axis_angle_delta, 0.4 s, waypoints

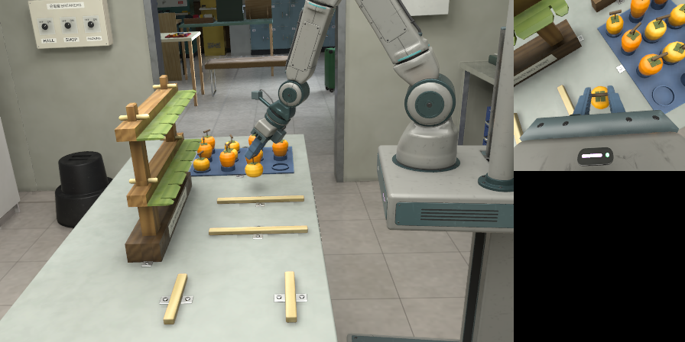R 523 -95 103, 56 -13 -82, -32 -94 -7, 30. Base. Camera 280 1264 581, 16 -92 -36, -99 -15 -5

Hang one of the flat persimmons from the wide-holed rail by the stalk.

position: 4.4 14.7 1.9; rotation: 0.40 0.30 0.87 13.5; gripper: 2.9
base: 0.0 0.0 0.0
